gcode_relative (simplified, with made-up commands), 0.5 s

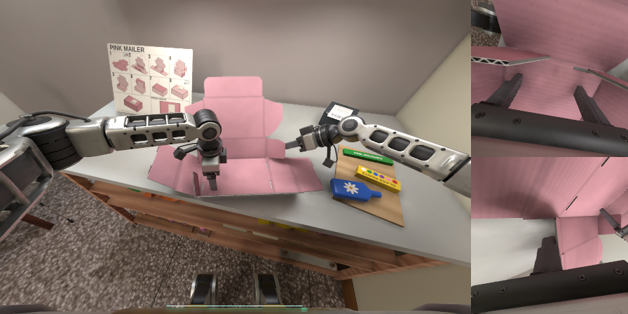R 524 -176 51, 30 71 -63, -69 62 36, 0. L 426 72 15, 0 1 -100, 100 7 0, 88. Base. Head 0 49. Camera 116 0 458, 66 0 -75, 0 -100 0

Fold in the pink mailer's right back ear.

T1 G91 G1 X-35.7 Y65.7 Z0.0
T2 G91 G1 X0.0 Y0.0 Z0.0 A0.0 B0.0 C0.0 S88.7
